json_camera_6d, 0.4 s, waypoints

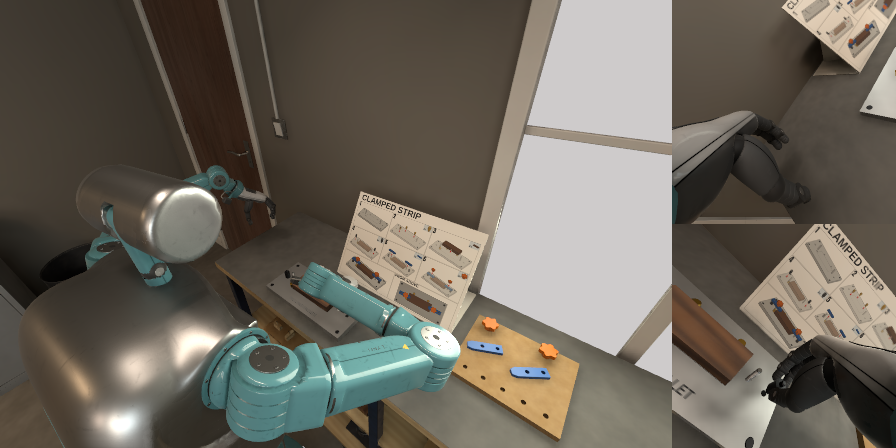R 29 238 879, 8 82 56, 66 -46 59, 10, tips 16 34 124, 24 59 125, 6 58 126. L -285 -22 1150, 7 82 56, -88 32 -35, 69, tips 15 -5 125, 24 -88 126, 7 -88 126. Base. Camera 760, -7 -82 -56
{"right": {"position": [0.029, 0.238, 0.879], "rotation": [-0.743, -0.330, 0.582, 0.665, -0.463, 0.586], "gripper": 0.010, "thumb": [0.016, 0.034, 0.124], "index": [0.024, 0.059, 0.125], "middle": [0.006, 0.058, 0.126]}, "left": {"position": [-0.285, -0.022, 1.150], "rotation": [0.468, 0.470, -0.748, -0.881, 0.316, -0.353], "gripper": 0.069, "thumb": [0.015, -0.005, 0.125], "index": [0.024, -0.088, 0.126], "middle": [0.007, -0.088, 0.126]}, "base": [0.000, 0.000, 0.000]}

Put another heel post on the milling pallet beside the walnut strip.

{"right": {"position": [0.031, 0.253, 0.889], "rotation": [-0.742, -0.331, 0.583, 0.666, -0.463, 0.586], "gripper": 0.000, "thumb": [0.016, 0.045, 0.121], "index": [0.023, 0.055, 0.124], "middle": [0.006, 0.051, 0.123]}, "left": {"position": [-0.284, -0.022, 1.150], "rotation": [0.468, 0.470, -0.748, -0.881, 0.316, -0.353], "gripper": 0.068, "thumb": [0.015, -0.005, 0.125], "index": [0.024, -0.089, 0.126], "middle": [0.007, -0.088, 0.126]}, "base": [0.000, 0.000, 0.000]}
